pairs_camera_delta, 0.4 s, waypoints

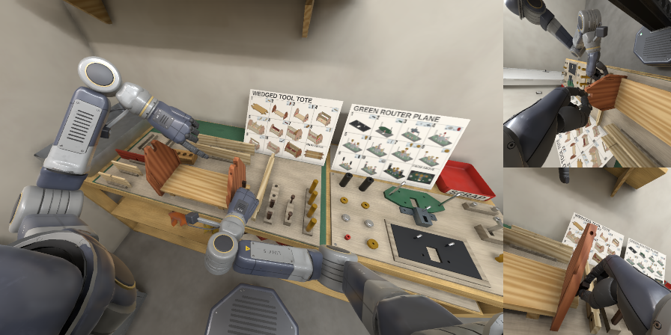R -40 110 593, -4 14 99, 44 -89 14, 0, tips 15 36 124, 18 55 126, 7 45 63, -10 43 56, -22 41 51. L -177 -79 515, 26 17 95, -78 -54 31, 0, tips 33 -78 94, 29 -110 122, 5 -40 64, -9 -37 59, -22 -37 55. Base. Head 9 49. Camera 624, 0 -66 -75

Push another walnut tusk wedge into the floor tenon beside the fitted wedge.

R: position x=-7 y=+4 z=+8 rotation rx=+0.7 ry=+0.6 rz=+1.5 thumb thumb_x=+5 thumb_y=+17 thumb_z=-6 index index_x=+1 index_y=-16 index_z=-6 middle middle_x=+0 middle_y=+0 middle_z=+1 ring ring_x=+0 ring_y=+0 ring_z=+0 little little_x=+0 little_y=+0 little_z=+0 | L: position x=+0 y=+0 z=+0 thumb thumb_x=+0 thumb_y=+0 thumb_z=+0 index index_x=+0 index_y=+0 index_z=-1 middle middle_x=+0 middle_y=+0 middle_z=+0 ring ring_x=+0 ring_y=+0 ring_z=+0 little little_x=+0 little_y=+0 little_z=+0 | base forward=+0 left=+0 turn_left=+0.0
